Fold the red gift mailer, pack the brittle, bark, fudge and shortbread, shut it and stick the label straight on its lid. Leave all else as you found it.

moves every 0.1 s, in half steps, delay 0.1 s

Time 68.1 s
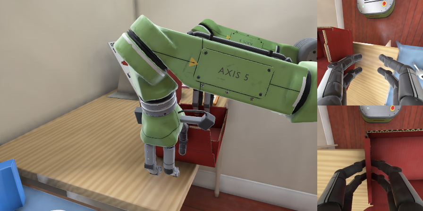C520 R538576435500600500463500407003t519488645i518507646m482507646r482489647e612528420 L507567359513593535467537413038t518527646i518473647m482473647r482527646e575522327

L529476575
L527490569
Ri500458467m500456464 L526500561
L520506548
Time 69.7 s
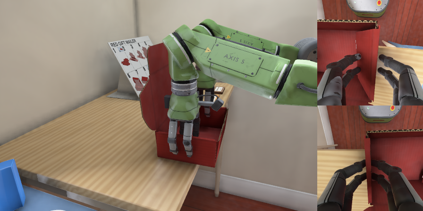C520 R538576436500600500463500407003t519488645i518507646m482507646r482488647e612528420 L517578386503600507465508407041t518528646i518471647m482469647r482528646e581526341

Li500502500
L500500496498500501500t500498500i500501500m500501499r500497500
L498500490491500504500t500495500i500499500r500495500
L496500484487500505500
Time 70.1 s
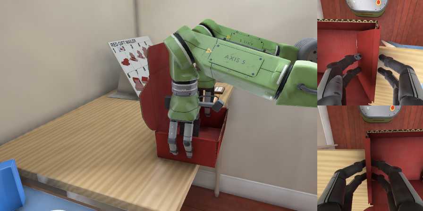C520 R538576435500600500463500407003t519488645i518507646m482507646r482488647e612528420 L517578386503600506465507407040t518527646i518471647m482470647r482527646e581526341

L497500488491500504500t500495500m500501500r500495500
L500500494t500495500i500501500m500501500r500495500
L501500497498500501500i500501500m500501500r500495500
L501502497t500496500m500501500r500495500
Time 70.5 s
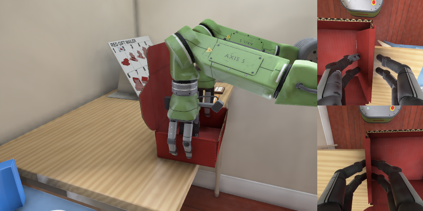C520 R538576435500600500463500407003t519488645i518507646m482507646r482489647e612528420 L517578384500600500465500406037t518521646i518468647m482468647r482521646e581526342

L502502499t500496500i500501500r500495500
L503502501t500496500m500501500r500495500
L503504503t500496500r500495500
Lt500496500r500495500
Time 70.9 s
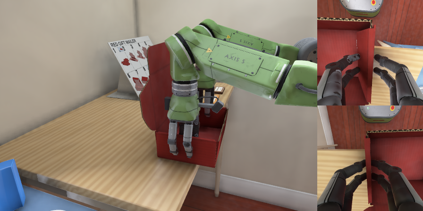C520 R538576435500600500463500407003t519488645i518507646m482507646r482489647e612528420 L517579384500600500465500406032t518516646i518468647m482468647r482516647e581527342

L502502499t500496500r500495500
L502502499t500496500r500495500
L502504499t501500500r500499500
L502504499t500488494i500521494m500521494r500482491
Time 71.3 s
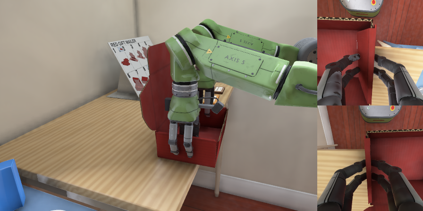C520 R538576436500600500463500407003t519488645i518507646m482507646r482488647e612528420 L517580384500600500465500406027t518512647i518468647m482468647r482511647e581527342

L502504499t500477486i500539484m500539484r500466478
L503504501t500469479i500549474m500549474r500456466
L503502501t500472481i500542477m500541478r500459468
L503500503t500477485i500530484m500530484r500465472
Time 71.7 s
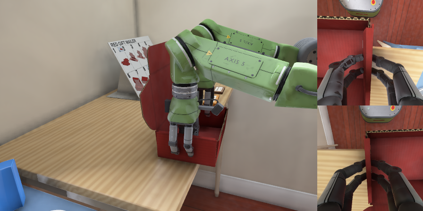C520 R538576436500600501463501407003t519488645i518506646m482507645r482488647e612528420 L517581383500600499465499406003t518503642i518485642m482485642r482503643e581527342

hold
hold
R493496499 L495496509
R482492503 L482492514
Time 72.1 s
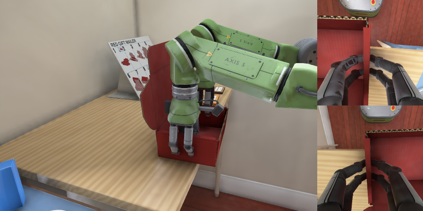C520 R538576436500600501463501407003t519488645i518506646m482507645r482488647e612528420 L517581383500600499465499406003t518503642i518485642m482484642r482503643e581527342

R467494509498502501500 L467494518500502500500
R456498514 L454496524
R445498519498502501500 L443496528503502501500
R438496522498504501500 L435496532503504501500
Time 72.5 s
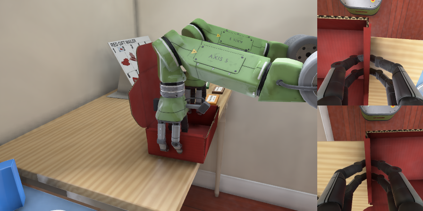C520 R530575440501600500462501407003t519488645i518506646m482507645r482488647e606526422 L508580387501600499464499407003t518503642i518485642m482484642r482503643e574525346

R436496523 L433496532
R438496522499502503500 L435496532502502504500
R443496520 L441496529502502504500
R450496516501502502500 L448496526
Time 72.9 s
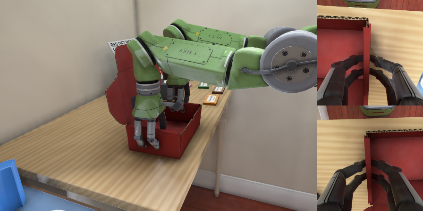C520 R516575445501600500461501408003t519488645i518506646m482507645r482488647e592520426 L493581393501600499462499407003t518503642i518484642m482484642r482503643e561518353

R463498511 L463498520502502504500
R476500504499502503500 L476500515
R491500499 L490500508503502501500
R498498496
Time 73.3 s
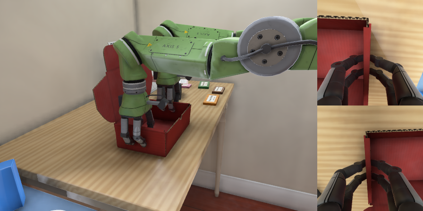C520 R510576448501600501459501409003t519488645i518506646m482507645r482488647e584514429 L486581396500600499461499408003t518503642i518485642m482484642r482503643e552512357

L503500503501500502500
hold
hold
Rt500524487i500467478m500464475r500538476 L503504503t500483489i500524488m500524489r500472480
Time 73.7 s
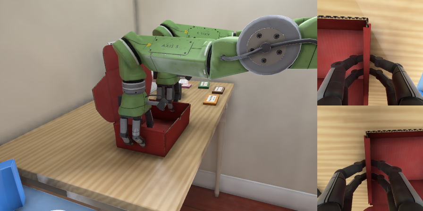C520 R509575449500600501459501409003t519488645i518506646m482507645r482488647e584514429 L485581397500600499461499408003t518503642i518484642m482484642r482503643e552512357

Rt500509496i500487494m500486493r500515494 L505508502t500494497i500509497m500509497r500489495
Rt500499500i500500501m500500501r500500501 L505512502t500501500i500500501m500500501r500500501
Rt500499500i500501500m500501500r500499500 L504514500t500501500i500499500m500499500r500501500
Rt500499500i500502500m500502500 L504516500t500501500i500498500m500498500r500501500
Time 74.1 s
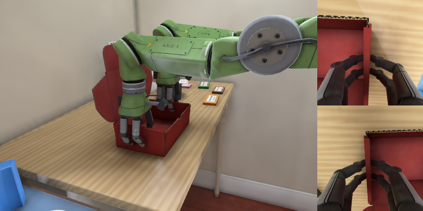C520 R509575448500600500459500409006t519485646i518507647m482508646r482486648e584514429 L485581397500600500461500408005t518505643i518483643m482483643r482504644e552512357

R500500496t500499499i500502499m500502499r500500499 L504510500t500501500i500498500m500498500r500501499
Rt500496500i500507500m500508500r500495499 L503480503t500507501i500494501m500494501r500507500
R503494497t500488500i500515500m500515500r500489498 L504454505t500514502i500491502m500491502r500515501
R504490498t500480500i500520501m500520501r500482498 L504434505t500517503i500492503m500492503r500518502e499476503
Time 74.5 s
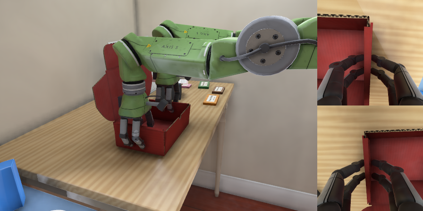C520 R509576448501600500459500409014t519482646i518512646m482512646r482482647e584514429 L485580397500600500461500408014t518510644i518480643m482479643r482509644e552512358

R504480498t500479500i500522501m500521501r500481499 L504432500t500510502i500496502m500496502r500512502e494478502
R504448498t500482500i500521500m500521500r500482500 L500436494i500500502m500500502r500505502
R509420505500504500500t500486500i500519499m500519500r500485500 L497448488t500499501i500502501m500502501r500500501
R530428531500524500500t500492500i500513499 L494470481i500504501m500503501
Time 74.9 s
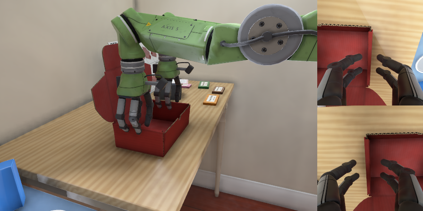C520 R509568448500600500459500409062t519458646i518536647m482536647r482462646e584512429 L485567397500600500461500408032t518522646i518474646m482473646r482523646e552508358

R557452558500548500500t500498500r500494500 L492492475i500504500m500504500
R577478580500564500500i500503500 L497510482
R584494591499570498500 L501520493
R587502594499574498500 L504522498
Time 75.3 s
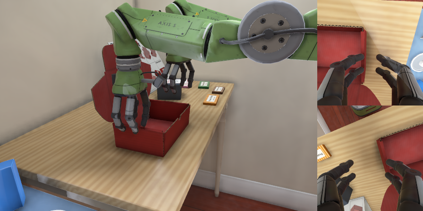C520 R521559461499600500429499430076t519454646i518545646m482546647r482454646e591512433 L483566393500600500461500408027t518521647i518478646m482477646r482522646e551506356

R587504594499574498500e544516538 L504522498
R587504594499574498500e541512537 L503522497
R584504593501574497500e538514538 L502522495i500497502m500498502
R582506592501574497500e535514537 Li500496503m500497503
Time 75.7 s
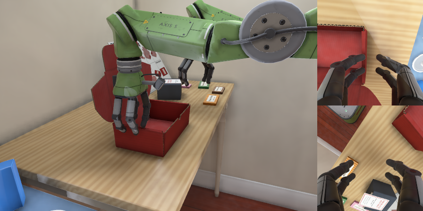C520 R540559481499600500403499477076t519454646i518546646m482546647r482454646e602516441 L484567394500600501461501408024t518521647i518481645m482480645r482522646e551507356

R579508590501572497500e537510537 Li500495503m500496503
R569528577499562498500e531522533 Li500494503e501506502
R556546561499550498500 Li500494503m500495503
R531534533501530497500 Li500493503m500495503
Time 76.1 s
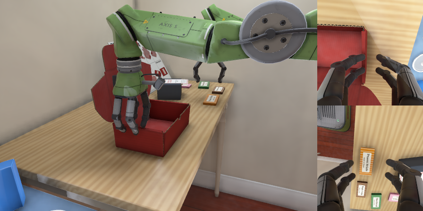C520 R557564499499600499404500527076t519454646i518546646m482546647r482454646e610520448 L484567394500600501461501408025t518521647i518481645m482480645r482522646e551507356

R508512510 Li500493504m500494503
R499502498502500499500 Li500492504
Li500492504m500493503
R497498499e499496498 Li500491504e503510501
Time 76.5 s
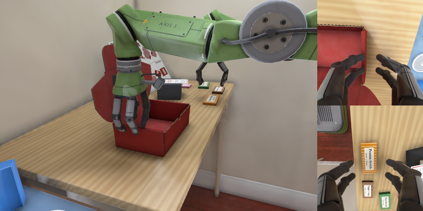C520 R559567502500600500406500535076t519454646i518546646m482546647r482454646e612524450 L483566394500600501460501408025t518521647i518480646m482480646r482522646e551507356

R497490499e499488498 L503514497e503502501
R499474498e500478500 L503500497m500494503e503488501
R499458498e498468501 L503478497e503476501
R501458497e498466501 L506468498e501472502
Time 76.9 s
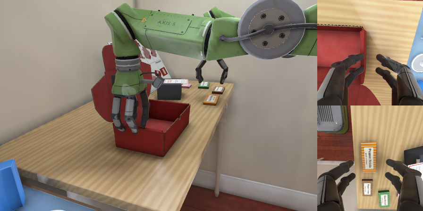C520 R559563502500600500406500535076t519454646i518546646m482546647r482454646e612521450 L483565394501600500461500408030t518521647i518475649m482475648r482522646e550505356

R503464497e498468501 L506466498i500502499m500502499e501470502
R505468496e498470501 L506468498i500505497m500504497e499470503
R503468497e496470502 L504468498i500506497e496468502
R501468497e496468502 L501468497e496468502
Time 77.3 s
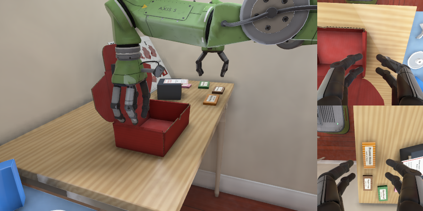C520 R559556502500600500406500535076t519454646i518546646m482546647r482454646e612514450 L484558394500600500461500408030t518521647i518476648m482477647r482522646e551499356

R499468498e496468502 L501468497m500501500e496466502
R501468497e496468502 L501470497e496466502
R504468498e498470501 L503470497e496468502
R504476498e498474501 L503476497e497472499
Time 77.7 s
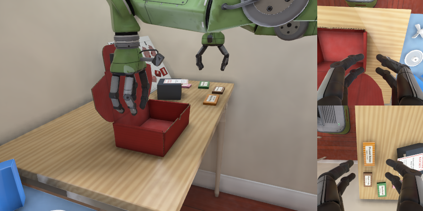C520 R559549502500600500406500535076t519454646i518546646m482546647r482454646e612507450 L483552394500600499461500408028t518521647i518478647m482478647r482522646e551492356

R501490497e498484501 Le496482500
Re497494499 Le496492502
hold
hold
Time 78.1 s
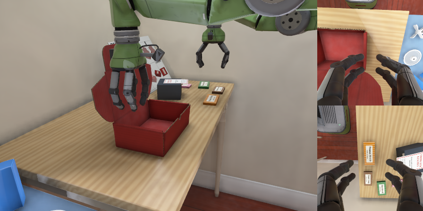C520 R559548502500600500406500535076t519454646i518546646m482546647r482454646e612504450 L484550393500600499461500408028t518521647i518478647m482478647r482522646e551489356

hold
R504528498 L516490465504534505500t500505500i500496500m500495500r500504500
R506558498 L529484429506568510500t500511500i500490500m500490500r500510500
R507572495 L535484414508580514500t500516500i500485500m500485500r500515500
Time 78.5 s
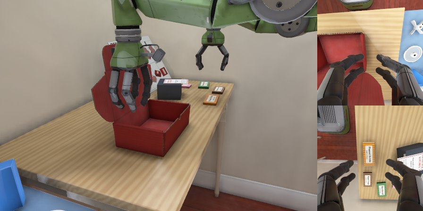C520 R559550503500600500406500535076t519454646i518546646m482546647r482454646e613505450 L484549391499600501452500412029t518522647i518477647m482478647r482522646e553491353

R505570496 L535482414508582514500i500487500r500513500
R505572496e501518497 L534482414507584512500m500492500e543550443
R504574498e503502497 L532482415506584510500e536542446
R504574498 L530484416507584512500
